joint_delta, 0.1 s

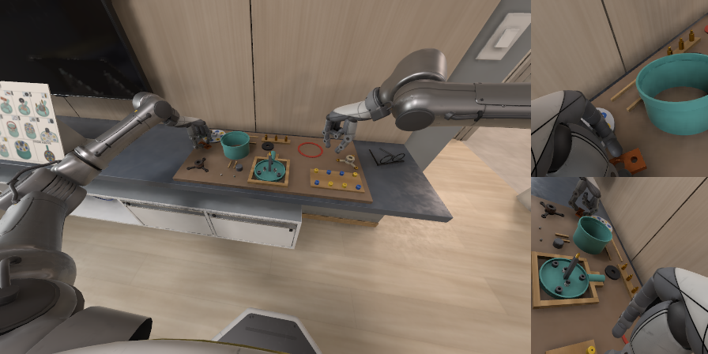R joints 95 70 -83 126 82 -48 36, 597 -120 169, 0 0 -100, 69 73 0, 7, tips 16 34 134, 17 67 135, 6 47 80, -11 44 71. L joints 43 61 -27 93 82 -67 11, 706 359 45, -10 -25 -96, -92 39 -1, 7, tips 17 -34 122, 18 -68 124, 7 -47 72, -10 -44 64. Torso joints 540. Base. Head 9 45. Camera 136 13 481, 69 11 -71, 15 -99 0

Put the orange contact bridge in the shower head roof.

Rt500500500i500500500m500500500r500500500 L517513502556478480589493t500497499i500503499m500500501r500500501 B500500500
